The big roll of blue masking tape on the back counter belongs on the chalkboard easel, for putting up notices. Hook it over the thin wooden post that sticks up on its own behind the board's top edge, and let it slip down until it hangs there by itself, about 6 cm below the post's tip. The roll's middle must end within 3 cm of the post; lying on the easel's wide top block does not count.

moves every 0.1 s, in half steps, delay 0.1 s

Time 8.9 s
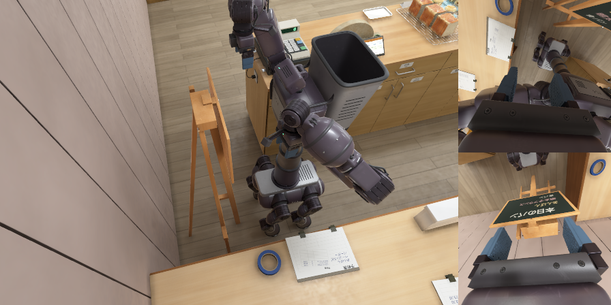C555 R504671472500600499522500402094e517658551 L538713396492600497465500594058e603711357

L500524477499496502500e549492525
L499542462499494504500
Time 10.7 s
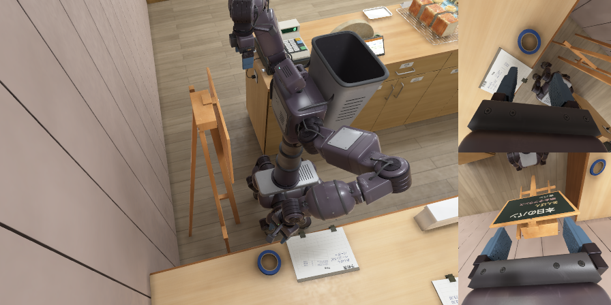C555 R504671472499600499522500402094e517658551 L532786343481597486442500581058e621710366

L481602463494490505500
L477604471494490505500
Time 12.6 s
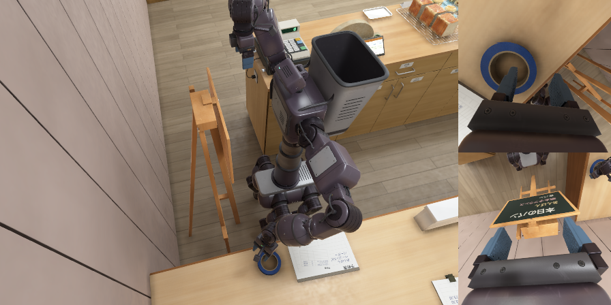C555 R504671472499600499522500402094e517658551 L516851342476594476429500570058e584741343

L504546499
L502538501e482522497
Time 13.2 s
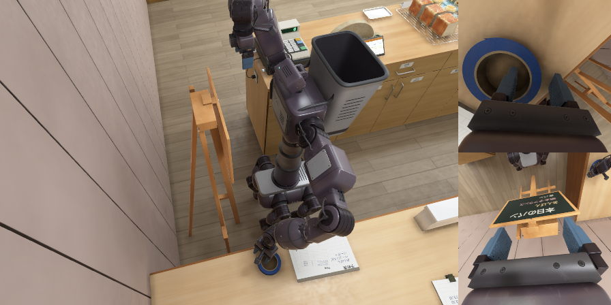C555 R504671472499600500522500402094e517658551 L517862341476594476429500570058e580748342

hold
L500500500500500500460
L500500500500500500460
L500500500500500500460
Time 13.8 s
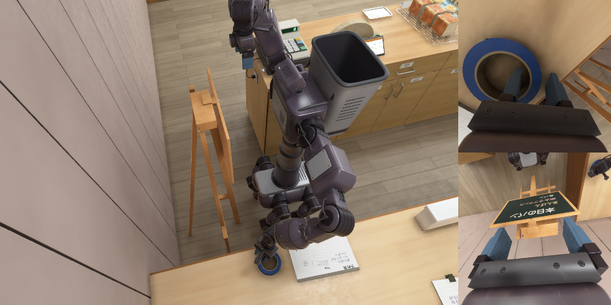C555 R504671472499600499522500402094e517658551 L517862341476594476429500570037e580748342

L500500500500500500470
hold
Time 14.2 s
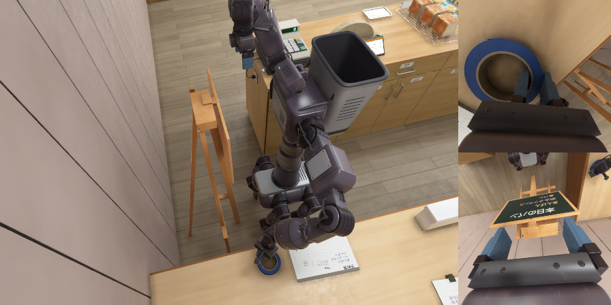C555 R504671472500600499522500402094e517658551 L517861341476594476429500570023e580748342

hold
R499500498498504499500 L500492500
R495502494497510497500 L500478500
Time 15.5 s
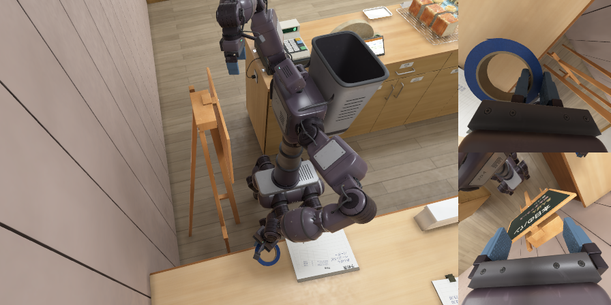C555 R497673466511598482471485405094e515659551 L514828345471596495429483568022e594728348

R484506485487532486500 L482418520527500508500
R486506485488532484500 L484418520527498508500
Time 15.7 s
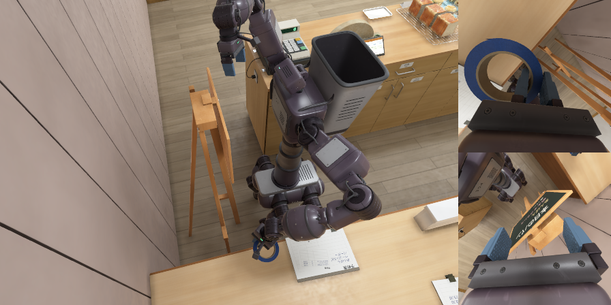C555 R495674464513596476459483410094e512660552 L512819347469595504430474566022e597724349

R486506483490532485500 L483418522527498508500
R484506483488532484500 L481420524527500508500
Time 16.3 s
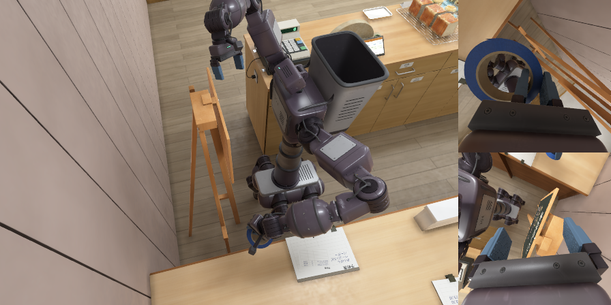C555 R490676459518589458427484434094e510662555 L506792355460586532433449554022e604719353

R484506483489530482500 L477420529527500508500
R484504485487530480500 L476420526526500510500
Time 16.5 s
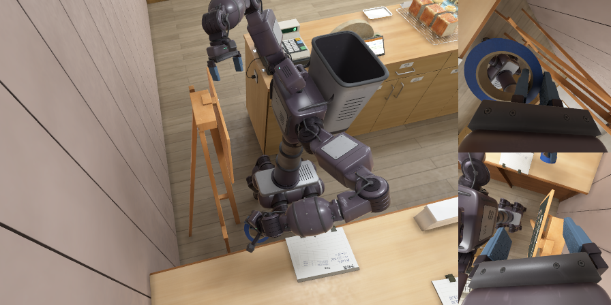C555 R488677457519585452419486443094e510662556 L503784358458581541434442548022e605719354

R482504484487530480500 L475420528526500510500
R482506484489530480500 L477420529527500508500e499508496
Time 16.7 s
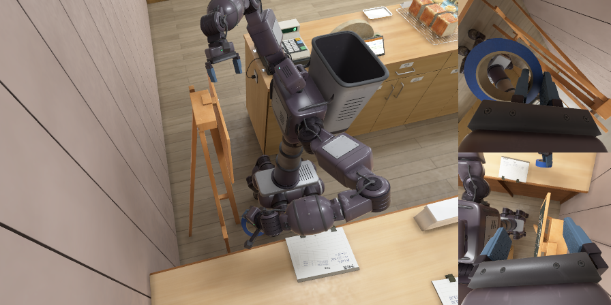C555 R487677455520581445412490453094e509662557 L501775361455575548437435542022e605719354

R484504485489530480500 L477420529527498508500
R484504485489530480500 L475422530528498510500
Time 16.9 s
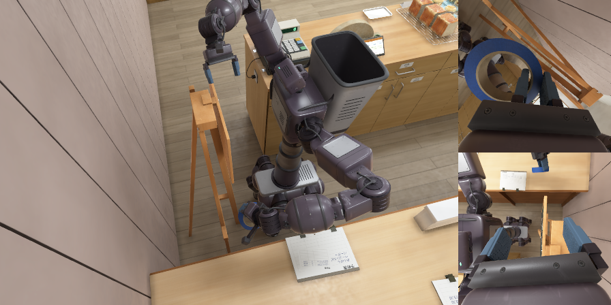C555 R485678453519578440407495464094e509662558 L498766364453569555438430535022e605720353

R482506484490530478500e507498504 L474422532528500510500
R482506484490530478500 L474422532526500510500
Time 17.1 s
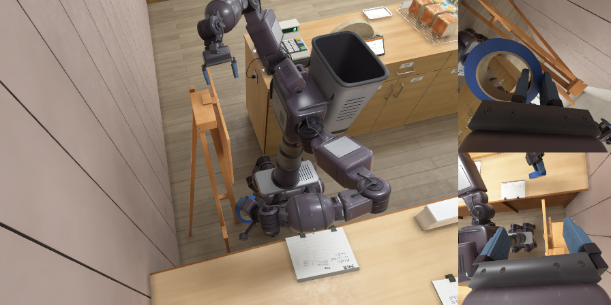C555 R483678452518573435403501475094e508662559 L496757367450561562441424527022e604720353

R484504485490530478500 L475420530526500510500
R484504485490530478500 L474422532526500510500
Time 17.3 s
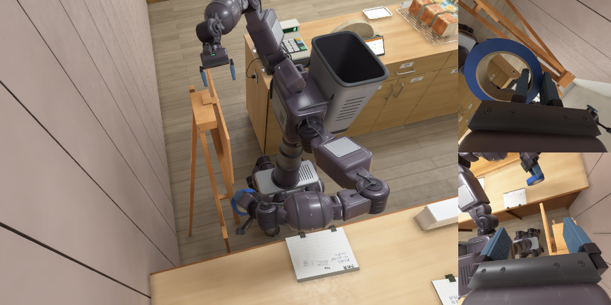C555 R481679450516569430401509486094e509662559 L493749371449553567443420520022e603720352

R482504484490528478500 L473422534526498510500
R479506486490528476500 L473422534528498510500
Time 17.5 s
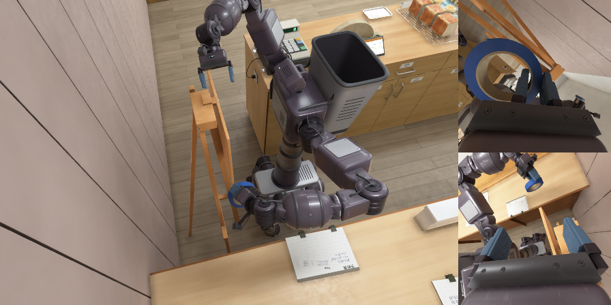C555 R479679448514565425401517496094e509662559 L490740374447544572446416512022e601721352

R481506486490528476500 L473422534528500510500
R484506485490528476500 L473424536526500510500
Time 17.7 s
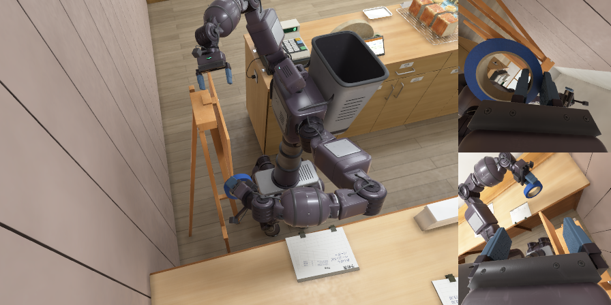C555 R477680447511561422403525506094e509662559 L487732378445535576449414503022e600721351

R482504484490528476500 L473424536526498510500
R481504486492528477500 L472424538526498510500
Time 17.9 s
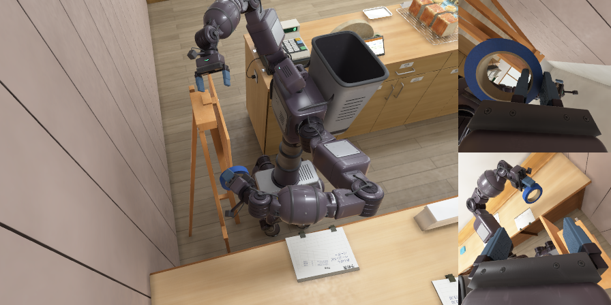C555 R475680445508557418407534514094e509662559 L484724382444525579452412494022e597721350

R481506486492528477460 L472426538526498510500
R481506486493528475460e499500496 L474426540526498510500
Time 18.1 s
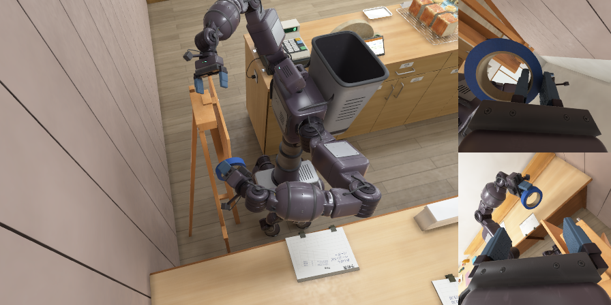C555 R473681444505554416413543523094e510662559 L481715386443515581455412485022e594721350

R481506486493526473460 L474426540528498510500
R481506488493526473461 L473428542528500510500
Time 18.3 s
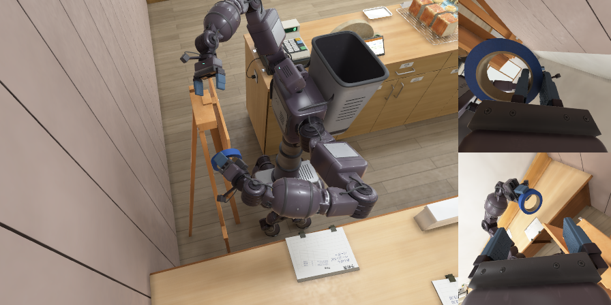C555 R471681442501551414420552530091e510662558 L478707390442505581459412476022e591721349

R481506486493526475500 L473430542526500510500
R483506487495526476500 L475430545526498510500
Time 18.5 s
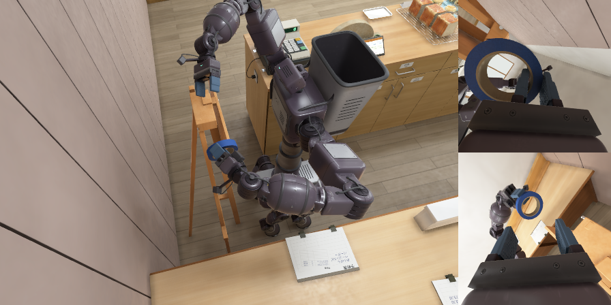C555 R468682441497549413429560536062e510661557 L475699395442494581462414467022e587721348

R483508487495526474500e502500486 L474432547526498512500
R481506486496526472500e500500485 L473434549526498512500
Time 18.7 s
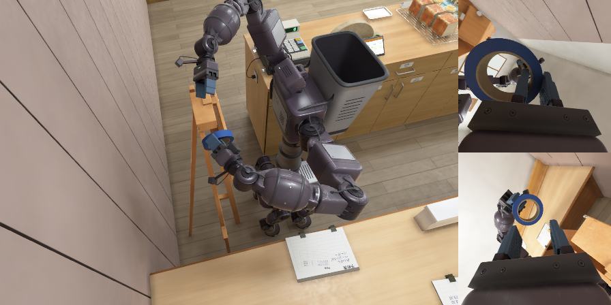C555 R467683439494547412439568541052e511661555 L473692400442484580465416458022e583721348

R481506488495522474500e505498483 L473440549524498509500
R484506489496520478500e507498483 L478450546522498509500e456498502
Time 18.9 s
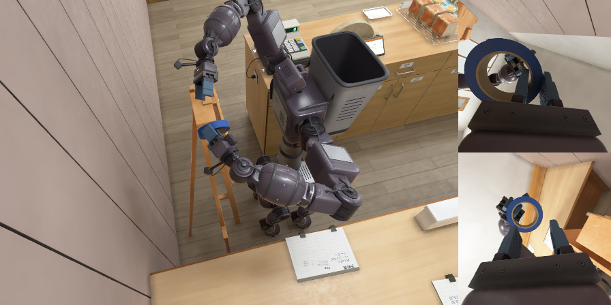C555 R465683438490547412451574545052e511661553 L470684405442474577469419450022e577721348

R490504493498516485500e501500490 L485462537519498508500
R493502496499510489500e497500495 L492470529513498506500
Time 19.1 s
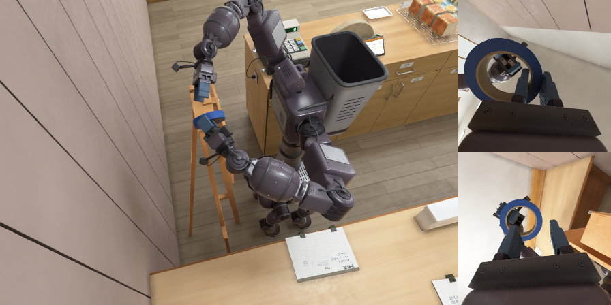C555 R463684437487546412461579547052e512661551 L467679410443466575472423443022e572721348

R495502496500506494500e497500497 L492484519508500502500
R499502498499502496500 L496494507504500501500
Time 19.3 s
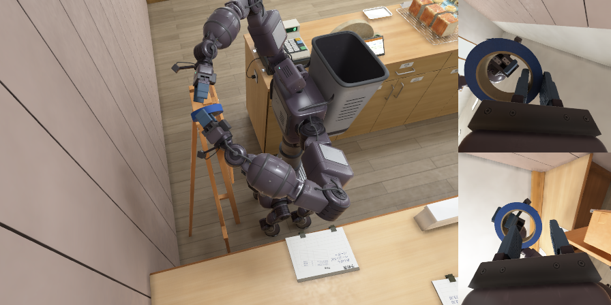C555 R462684436486546412466581548052e511661551 L466675413443461572474425439022e569721348

L500498500
hold
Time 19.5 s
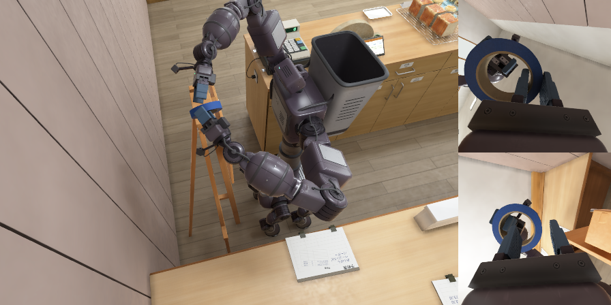C555 R462685436486546413468582548052e511661551 L465675414443459572474426438022e568721348

hold
hold
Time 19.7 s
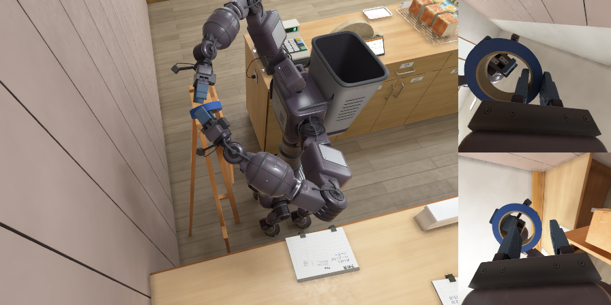C555 R462684436486546412468582548052e511661551 L466674414443459571474426438022e568721348

R498500499
R500506492
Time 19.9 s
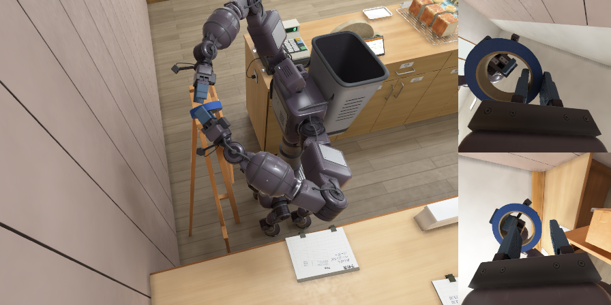C555 R462684436486546412468582548052e511661551 L466674414443459571474426438022e568721348

R506516481
R509524469 L500500500
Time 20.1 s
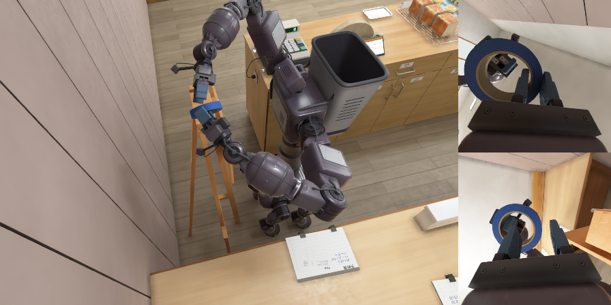C555 R462685435486546412468582548052e510661550 L466674414443459572474426438022e568721348

R511528464498500499500
R509524467
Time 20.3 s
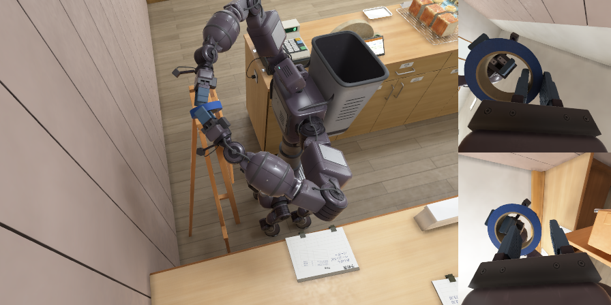C555 R463687432486546412468582548052e510662548 L466674414443459571474426438022e568721348

R509518478
R506510487
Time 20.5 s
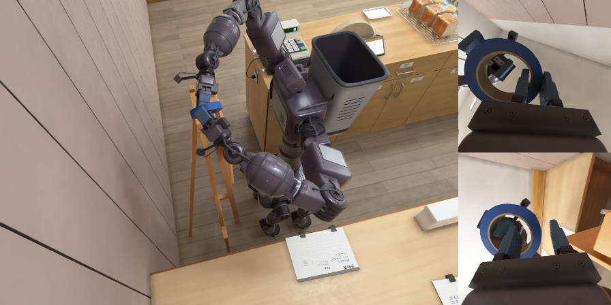C555 R464690428486546412468582548052e509662545 L466675414443459571474426438022e568721348

hold
hold
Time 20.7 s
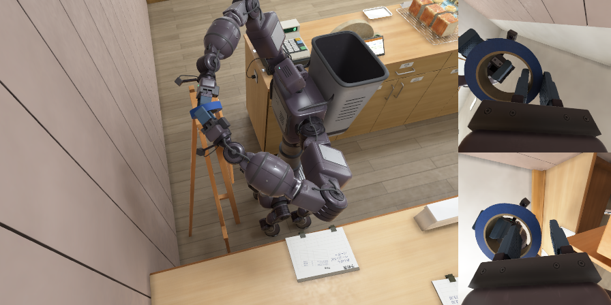C555 R464691427486545412468582548052e508663544 L466675414443459572474426438022e568721348

R500500500501498498460
R500500500501498498460
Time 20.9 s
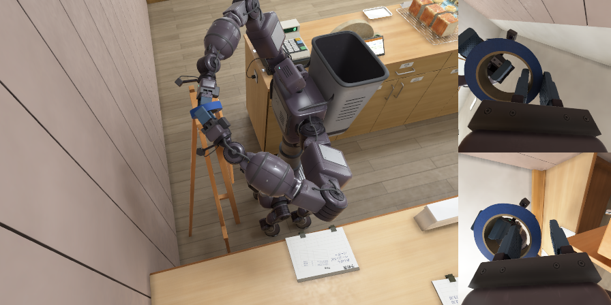C555 R464692426486545412468582548052e508663544 L466675414443459571474426438022e568721348

R500498500500500500460
hold
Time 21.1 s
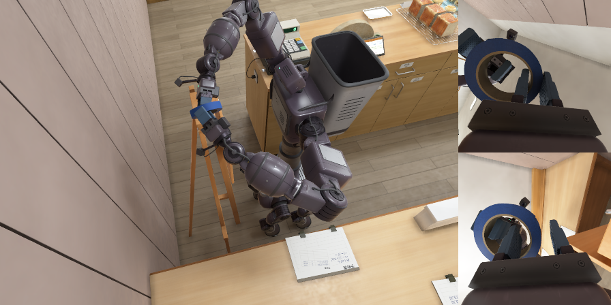C555 R464692426487546412468582547052e508663544 L466675414443459572474426438022e568721348

R500500500500500500460
R500502500500500500466
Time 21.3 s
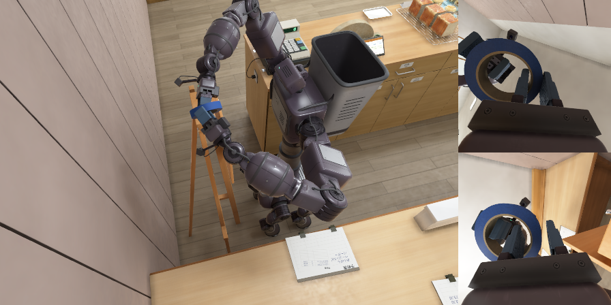C555 R464691426487546412468582547034e508663544 L466675414443459571474426438022e568721348

hold
hold
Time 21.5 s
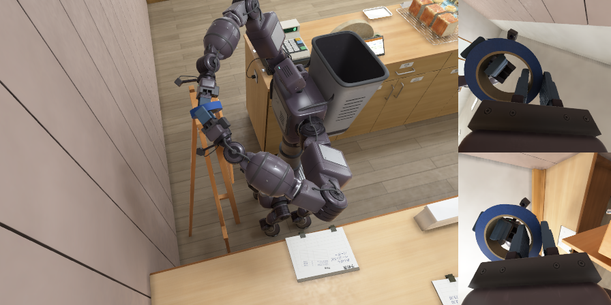C555 R464691426487546412469582548024e508663544 L466675415443459572475425438022e568722348

R502500501
hold
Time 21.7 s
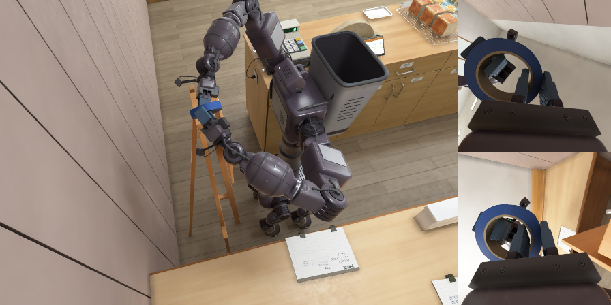C555 R464691426487546412469582548024e508663544 L466675414443459572475426438022e568721348

hold
L498500499502500499528
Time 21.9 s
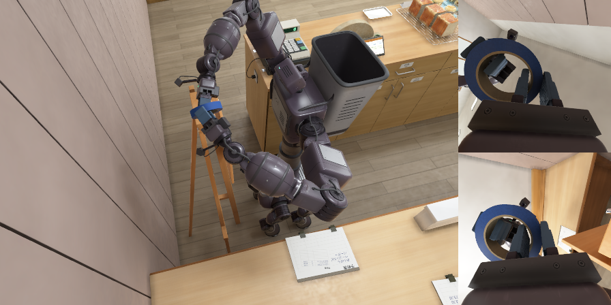C555 R464691426487546412469582548024e508663544 L466675414443459572475426438022e568721348

hold
hold
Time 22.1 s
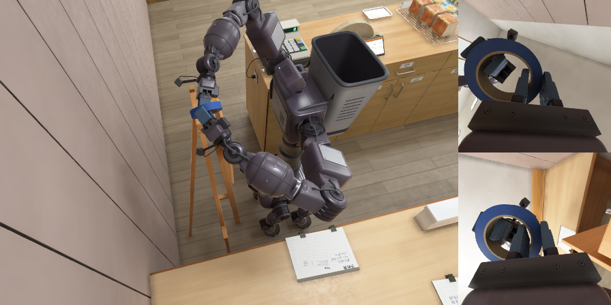C555 R464692426487546412469582548024e508663544 L466675414443459572475426438022e568721348

hold
hold
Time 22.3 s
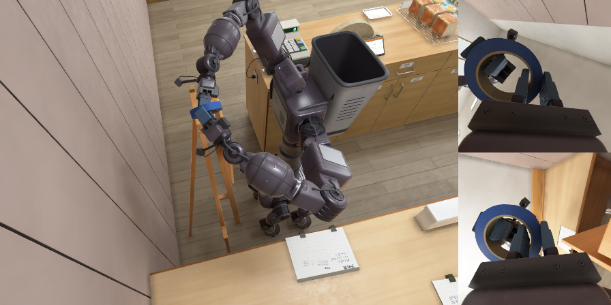C555 R464692426487546412469582548024e508663544 L466675414443459571475426438027e568722348

hold
hold
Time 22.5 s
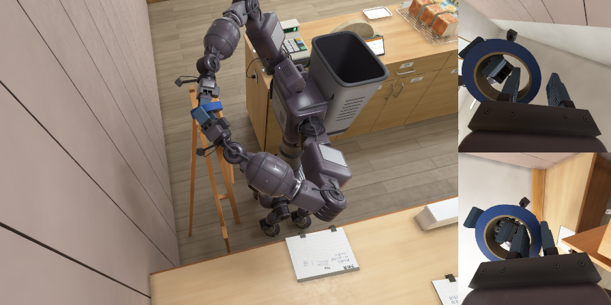C555 R464692426487546412468582548023e508663544 L466675414443459571475426437050e568722348

hold
R499498502 L501500498
R497492512 L505506491
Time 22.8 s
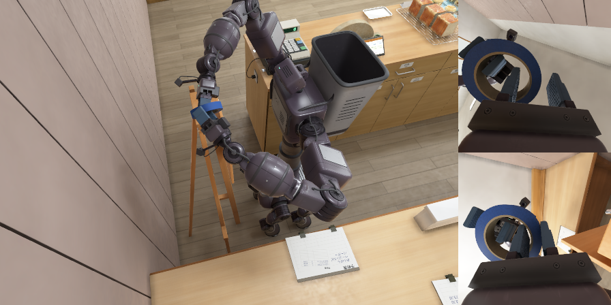C555 R464692426487546412468582548023e508663544 L466675414443459571474426437050e568722348

R491488522 L507512483
R487486538502502499500 L510518474
